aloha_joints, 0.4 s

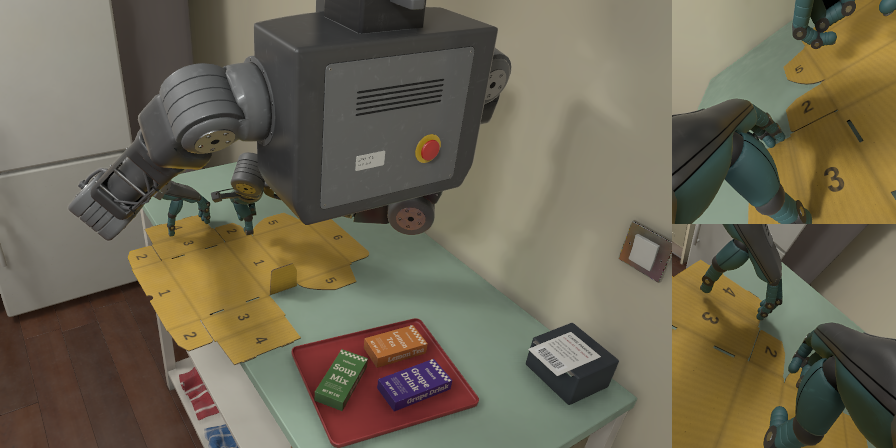R joints 11 -2 -54 93 -26 -88 58, 423 53 73, -4 -10 -99, 99 -14 -2, 28, tips 16 17 107, 16 77 107, 6 43 74, -10 40 66. L joints 36 27 -49 63 80 -58 -68, 561 155 28, 1 -1 -100, -22 98 -1, 85, tips 15 3 125, 21 -97 125, 4 -97 125, -12 -98 122. Torso joints 615. Base. Camera -738 481 865, 73 -43 -53, -48 -87 5
[0.634, 0.478, -0.848, 1.106, 1.405, -1.016, -1.187, 0.88, 0.015, 0.003, 0.125, 0.021, -0.097, 0.125, 0.004, -0.097, 0.125, -0.012, -0.098, 0.122, 0.194, -0.030, -0.938, 1.624, -0.447, -1.532, 1.012, 0.29, 0.016, 0.017, 0.107, 0.016, 0.077, 0.107, 0.006, 0.043, 0.074, -0.010, 0.040, 0.066, 0.615, 0.000, 0.000, 0.000]

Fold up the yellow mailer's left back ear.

[0.631, 0.480, -0.849, 1.111, 1.401, -1.013, -1.183, 0.89, 0.015, 0.003, 0.124, 0.021, -0.097, 0.125, 0.004, -0.097, 0.125, -0.013, -0.098, 0.122, 0.594, -0.093, -0.959, 1.136, 0.031, -1.425, 1.015, 0.29, 0.016, 0.017, 0.106, 0.016, 0.077, 0.108, 0.006, 0.043, 0.074, -0.010, 0.040, 0.067, 0.615, 0.000, 0.000, 0.000]
